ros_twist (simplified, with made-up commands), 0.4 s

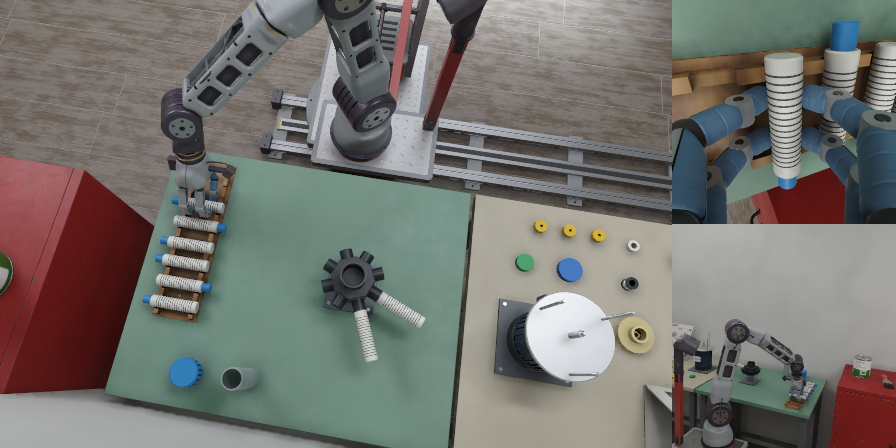R 647 -324 787, 37 0 -93, 93 -1 37, 19, tips 18 -16 146, 18 18 146, -18 18 146, -18 -16 145. Base. Camera 964 44 1804, -30 -5 -95, -17 99 0

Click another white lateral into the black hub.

twist: {linear: {x: -0.004, y: 0.004, z: 0.047}, angular: {x: 0.00, y: 0.00, z: -0.02}}
gripper: {position: 0.003}
thumb: {thumb_x: 0.000, thumb_y: 0.027, thumb_z: -0.024}
index: {index_x: 0.000, index_y: -0.033, index_z: -0.041}
middle: {middle_x: 0.000, middle_y: -0.033, middle_z: -0.041}
ring: {ring_x: 0.000, ring_y: 0.035, ring_z: -0.039}
cmd_vel: {linear: {x: 0.000, y: 0.000}, angular: {z: 0.000}}
